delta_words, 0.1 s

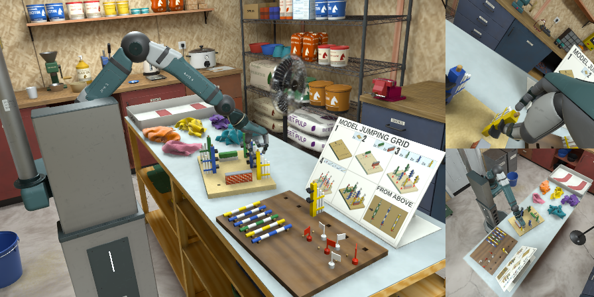R 98 542 1298, 3 100 2, 99 -3 14, 16, tips 15 25 125, 15 68 125, 7 43 73. Base. Camera 684, -3 37 93, 100 7 0

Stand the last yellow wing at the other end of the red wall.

R up 26 away 3 tipnear 1 ccw 1 open 3t500498500i500502500m500500501 B500500500
